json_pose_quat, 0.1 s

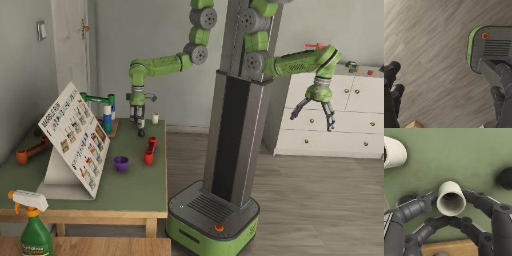R 344 -291 31, 0 0 -100, 82 57 0, 26, tips 18 -17 146, 18 25 147, -18 5 141, -18 -5 141. L 121 446 211, 0 0 -100, 0 -100 0, 126, tips 18 74 147, 18 -74 147, -18 -74 147, -18 74 147. Base. Camera 1406 772 688, -75 -52 -41, -60 79 9
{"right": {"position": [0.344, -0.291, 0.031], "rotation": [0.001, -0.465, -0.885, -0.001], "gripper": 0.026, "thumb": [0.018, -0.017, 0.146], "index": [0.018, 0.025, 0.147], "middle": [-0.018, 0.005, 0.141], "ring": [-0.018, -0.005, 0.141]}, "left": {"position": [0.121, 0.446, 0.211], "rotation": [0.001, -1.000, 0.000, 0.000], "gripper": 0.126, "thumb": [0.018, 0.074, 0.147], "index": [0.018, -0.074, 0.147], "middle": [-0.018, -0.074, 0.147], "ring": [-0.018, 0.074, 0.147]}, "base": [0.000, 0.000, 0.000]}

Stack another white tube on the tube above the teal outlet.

{"right": {"position": [0.347, -0.293, 0.050], "gripper": 0.011, "thumb": [0.018, 0.015, 0.128], "index": [0.018, -0.024, 0.118], "middle": [-0.018, -0.025, 0.121], "ring": [-0.018, 0.024, 0.121]}}
